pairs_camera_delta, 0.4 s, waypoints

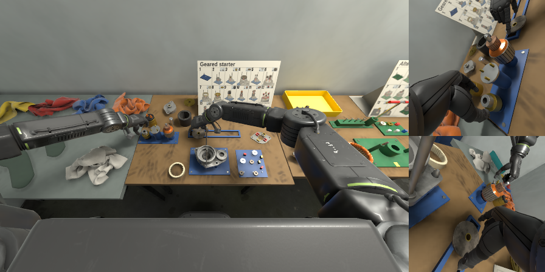R -33 -27 726, 0 40 92, -100 0 0, 59, tips 13 -10 103, 13 89 104, 5 36 62, -9 33 56, -18 33 51. L -305 -33 676, -15 48 87, -50 72 -48, 27, tips 13 -12 104, 13 -66 106, 5 -37 62, -8 -34 56, -18 -33 50. Base. Head 0 56. Camera 623, 0 -56 -83

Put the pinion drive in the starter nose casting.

R: position x=+0 y=+0 z=+0 rotation rx=+0.0 ry=+0.0 rz=-0.1 thumb thumb_x=+0 thumb_y=-1 thumb_z=+0 index index_x=+1 index_y=+1 index_z=+0 middle middle_x=+0 middle_y=+0 middle_z=+0 ring ring_x=+0 ring_y=+0 ring_z=+1 little little_x=+0 little_y=+0 little_z=+0 | L: position x=+2 y=+10 z=+16 grip=+1 thumb thumb_x=+0 thumb_y=+0 thumb_z=+0 index index_x=+0 index_y=+0 index_z=+0 middle middle_x=+0 middle_y=-1 middle_z=+0 ring ring_x=+0 ring_y=+0 ring_z=+0 little little_x=+0 little_y=+0 little_z=+0 | base forward=+0 left=+0 turn_left=+0.0 | head pan=+0.0 tilt=-0.1
